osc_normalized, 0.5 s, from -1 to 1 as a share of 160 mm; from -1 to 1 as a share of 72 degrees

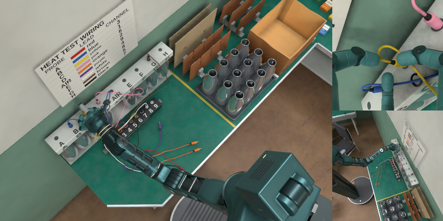R 774 -24 269, 87 -18 -45, -45 9 -89, 28, tips 0 -21 137, 20 12 137, -20 12 137. Base. Camera 204 224 1505, 21 -33 -92, -84 -54 1

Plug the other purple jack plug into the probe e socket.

[-0.482, 0.040, 0.044, 0.096, -0.011, -0.047, 0.65, 0.000, 0.000, 0.000, -0.013, -0.005, 0.003, 0.013, -0.007, -0.002, 0.000, 0.000, 0.000]
